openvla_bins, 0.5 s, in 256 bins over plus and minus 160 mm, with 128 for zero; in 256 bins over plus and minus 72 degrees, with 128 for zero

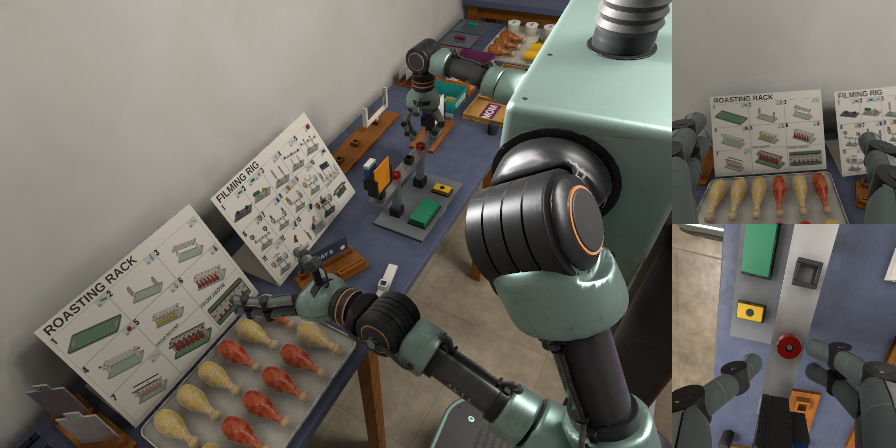R 249 -258 1374, 11 72 69, -94 -14 30, 37, tips 0 -28 145, 12 26 147, -12 26 147. L -109 92 811, -78 -20 59, 60 -53 61, 126, tips 0 75 145, 12 -74 147, -12 -74 147. Base. Camera 1000, -11 -71 -69

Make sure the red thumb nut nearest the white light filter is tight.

127 136 137 129 128 128 75 128 128 128 128 128 128 128 128 128 128 128 128 128 128 128 255 128 128 128 128 128 128 128 128 128 128 128 128
